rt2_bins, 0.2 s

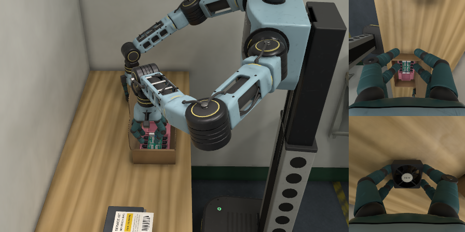R 554 -224 34, 0 -1 -100, -62 78 -1, 54, tips 19 -34 131, 19 36 131, -19 36 131, -19 -35 131. L 399 234 225, 0 0 -100, 99 12 0, 28, tips 19 22 131, 19 -22 131, -19 -22 131, -19 22 131. Base. Camera 207 1138 1045, 10 -77 -63, -99 -12 0

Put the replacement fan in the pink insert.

0 110 126 146 128 128 143 165 128 128 128 128 128 128 128 128 128 128 128 128 128 128 128 128 128 128 192 128 128 128 128 128 128 128 128 128 128 128 128 128 128 128
